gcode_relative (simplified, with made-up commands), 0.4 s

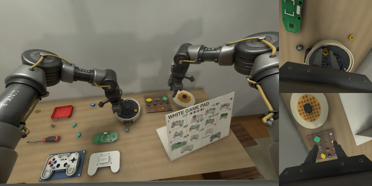R 624 -248 156, 0 0 -100, -100 -5 0, 50. L 532 118 77, 0 0 -100, 99 16 0, 19. Base. Camera 156 -27 700, 65 0 -76, -1 -100 -2

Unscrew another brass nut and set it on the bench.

T1 G91 G1 X0.3 Y0.1 Z-0.1
T2 G91 G1 X-0.4 Y0.3 Z0.1 A0.1 B0.2 C50.9 S0.0
